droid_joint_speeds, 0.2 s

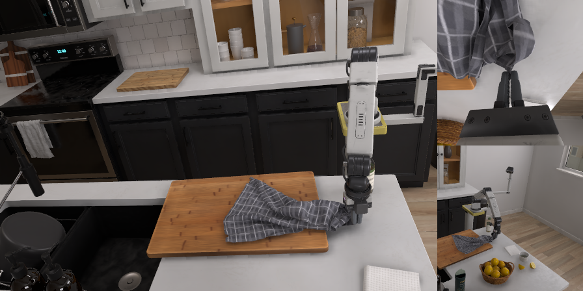R joints 10 48 80 0 52 160, 645 -95 57, 0 0 -100, -17 99 0, 3. Camera 1486 -233 819, -84 -23 -49, -17 97 -16

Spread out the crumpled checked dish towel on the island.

[-0.01, 0.00, -0.09, 0.04, 0.12, -0.06, 0.94]
